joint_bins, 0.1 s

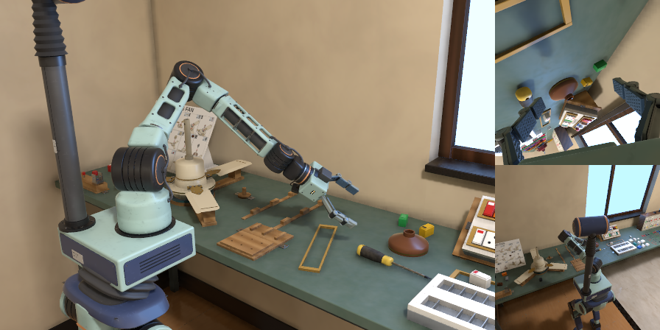R joints -33 61 -60 120 -19 -24 -77, 586 -266 100, 58 -56 -59, 82 45 36, 132. Torso joints 323. Base. Camera -609 -947 689, 70 65 -31, 67 -74 -3

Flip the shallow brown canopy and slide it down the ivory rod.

129 151 123 117 145 136 116 243 128 128 128 128
